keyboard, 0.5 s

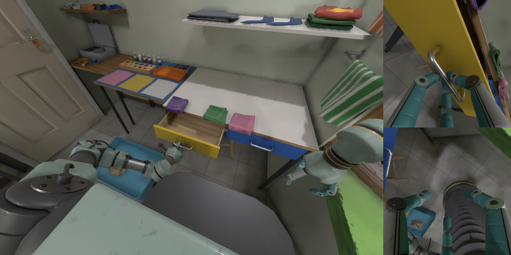R 383 462 163, 0 100 0, -38 0 -93, 72, tips 0 -44 146, 38 22 147, -38 22 147. L -61 657 438, 35 39 85, 15 -92 36, 0, tips 0 5 145, 5 -5 146, -5 -5 146. Base. Head 22 48. Camera 1322, 0 75 67, 100 0 0

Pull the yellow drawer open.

L> a12 r1 s26 k2 j1 z28
